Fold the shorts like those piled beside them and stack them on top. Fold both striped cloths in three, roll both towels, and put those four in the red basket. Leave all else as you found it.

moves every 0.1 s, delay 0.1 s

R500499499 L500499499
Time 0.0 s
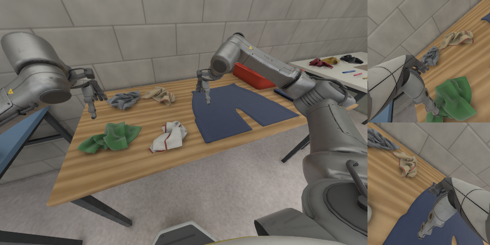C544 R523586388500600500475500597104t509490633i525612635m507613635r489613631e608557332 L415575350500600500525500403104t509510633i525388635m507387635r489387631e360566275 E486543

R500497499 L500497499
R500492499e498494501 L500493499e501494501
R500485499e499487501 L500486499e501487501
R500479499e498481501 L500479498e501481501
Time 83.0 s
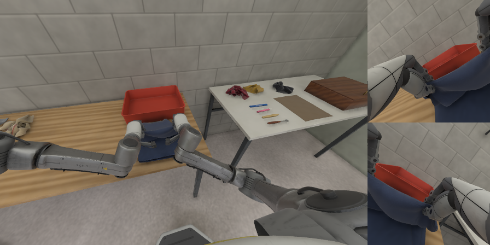C543 R487625373481585550483447583004t516536634i526555636m506559636r489553632e573638298 L443625362493585552524552418003t516464635i526446636m508444636r488447632e373569290 E486543

R502499499t505537483 Lt505461482
Rt505537483 Lt505461482
Rt505537483 L500499499501500500500t505461482
Rt505537483 Lt505461482
Rt505537483 Lt505461482
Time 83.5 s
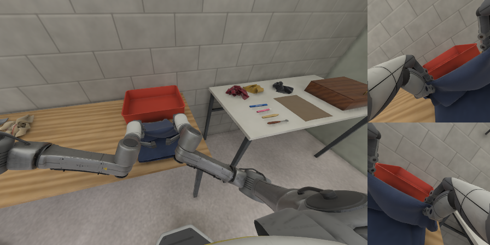C543 R488625374481585550483447583004t516536634i526555636m506559636r489553632e573638298 L443625362493585553524553419003t516464635i526446636m508444636r488447632e373569290 E486543

Rt505537483 Lt505461482
Rt505537483 Lt505461482
Rt505537483 Lt505461482
Rt505537483 Lt505461482
Rt505537483 Lt505461482
Rt505537483 Lt505461482
Rt505537483 Lt505461482
R502501494501500500500t505537483 L502501495501500500500t505461482
R503505489503500501500t505537483 L503505489502500501500t505461482
R504508485504500501500t505537483 L504508484503500501500t505461482e503511500
R505508483504501501500t505537484 L505508483504500501500t505461482e503512500
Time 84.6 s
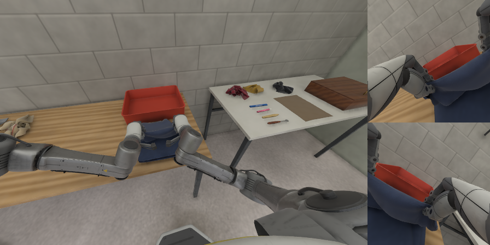C544 R488626372481584551483446582004t516537634i526555636m506559636r489553632e574639295 L444626360493584554524554419003t516464635i526446636m508444636r488447632e373571290 E486543

R504508483503501501500t505537484 L505507484504500501500t505461482e504512500
R504508484503500501500t505537483 L504508484503499501500t505461482
R504508484504500501500t505537483m499487493e510504485 L504508484503499501500t505461482
R504508484504500501500t505537483 L504508484504500501500t505461482
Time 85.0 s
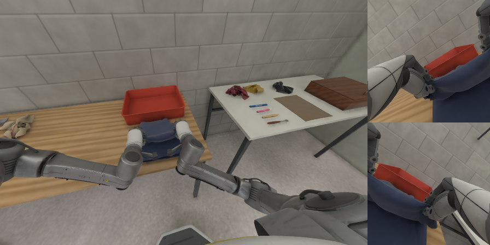C543 R490629366480581555484442580004t516537634i526555636m506559636r489553632e577642288 L445630354491581558524558422003t516464635i526446636m508444636r488447632e374576290 E486543

R504508484504500501500t505537483 L504509484504500501500t505461482
R504510484504500501500t505537483 L504510484504500501500t505461482
R504511485504500501500t505537483 L504511485504500501500t505461482e506514499
R504511485504500501500t505537483 L504511485504500501500t505461482e507513500
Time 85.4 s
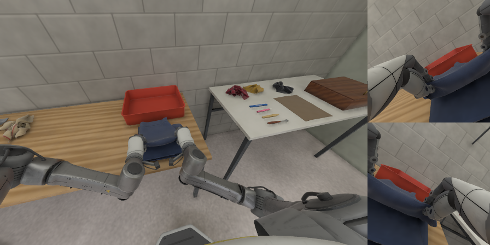C543 R491633360480577560485437576004t516537634i526555636m506559636r489553632e581644280 L447633348490578562523563426003t516464635i526446636m508444636r488447632e375582289 E486543

R504511485504500501500t505537483 L504510485504499501500t505461482
R504511485504501501500t505537483 L504510485504499501500t505461482
R503509488503501501500t505537483 L504509487503500501500t505461482
R502508490502500501500t505537483 L502509490502500501500t505461482e502515493
